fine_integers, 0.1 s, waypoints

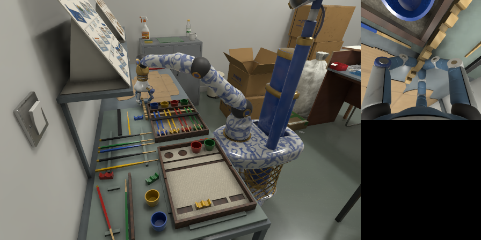R 568 -240 21, 11 0 -99, 99 1 11, 9, tips 0 -17 133, 8 7 130, -7 7 130. Base. Camera 610 811 569, -21 -81 -54, -97 25 0
56843,-24006,2143,21520,21716,1223,887,0,-1671,13266,755,709,13035,-732,717,12992,0,0,0

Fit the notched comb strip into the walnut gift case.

56829,-23533,4149,21528,21707,1225,0,0,-846,12736,805,8,12833,-835,21,12790,19,-60,-5
